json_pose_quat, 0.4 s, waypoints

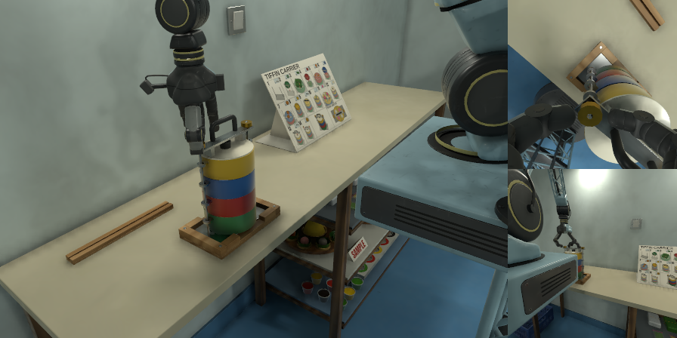R 544 233 254, -1 0 -100, 69 -73 0, 34, tips 0 -31 158, 30 114 166, 0 27 160, -30 110 169. Base. Camera -72 759 592, 59 -67 -45, -76 -64 -4
{"arm": {"position": [0.544, 0.233, 0.254], "rotation": [0.000, -0.929, -0.369, 0.003], "gripper": 0.034, "thumb": [0.000, -0.031, 0.158], "index": [0.030, 0.114, 0.166], "middle": [0.000, 0.027, 0.160], "ring": [-0.030, 0.110, 0.169]}, "base": [0.000, 0.000, 0.000]}

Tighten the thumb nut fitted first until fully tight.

{"arm": {"position": [0.544, 0.234, 0.254], "thumb": [0.000, -0.030, 0.158], "index": [0.030, 0.125, 0.157], "ring": [-0.030, 0.124, 0.158]}}
